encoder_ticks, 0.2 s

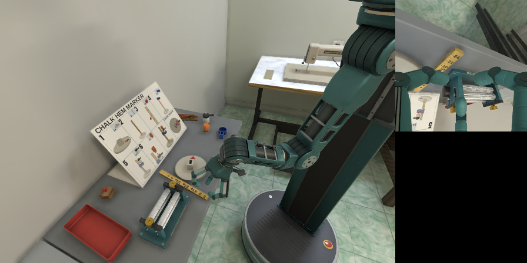R joints 21 12 106 -31 -112 -54, 473 -201 848, 51 -17 -84, 78 52 36, 44, tips 0 -30 137, 26 15 136, -26 15 136. Torso joints 665. Base. Camera 716 137 1462, -44 -64 -63, -80 60 -5
2282,2188,3258,1699,777,1429,44,0,-30,137,26,15,136,-26,15,136,665,0,0,2048

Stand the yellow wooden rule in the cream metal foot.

2269,2204,3225,1646,792,1331,44,0,-30,137,26,15,137,-26,16,136,665,0,0,2048
